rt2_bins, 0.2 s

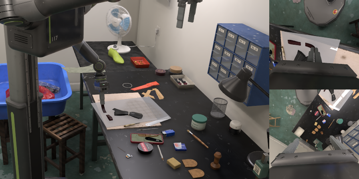R 600 121 657, 0 0 -100, 0 100 0, 110. L 100 378 46, 29 -23 -93, -73 58 -37, 2. Camera 967 -1003 928, -39 81 -43, 88 47 9

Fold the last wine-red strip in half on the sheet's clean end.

0 128 128 128 128 128 128 0 122 133 120 128 128 128 244
